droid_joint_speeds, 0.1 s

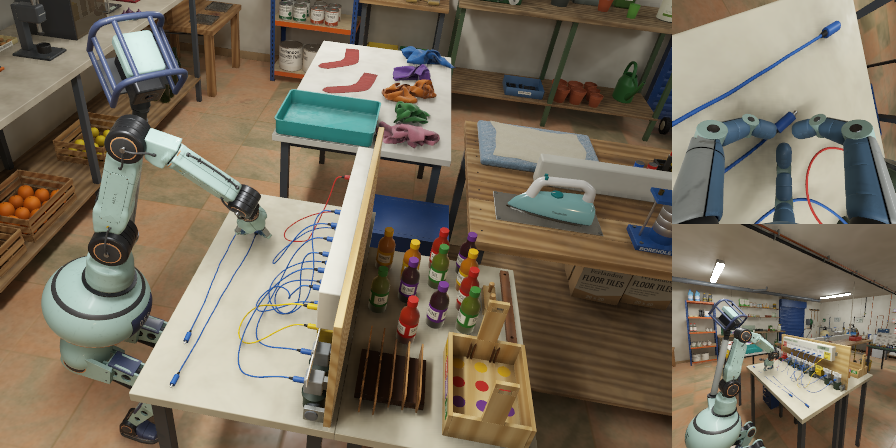R joints -10 -4 117 39 56 -47, 373 197 24, -3 56 -83, 84 46 28, 21, tips 0 -18 133, 16 9 133, -16 9 133. Torso joints 30. Base. Camera 792 -1214 1165, -9 79 -60, 98 17 8

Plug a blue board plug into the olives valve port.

[-0.01, 0.08, 0.09, 0.08, -0.13, -0.12, 0.85, 0.000, 0.000, 0.000, 0.000, 0.000, 0.000, 0.000, 0.000, 0.000, 0.000, 0.000, 0.000, 0.00]
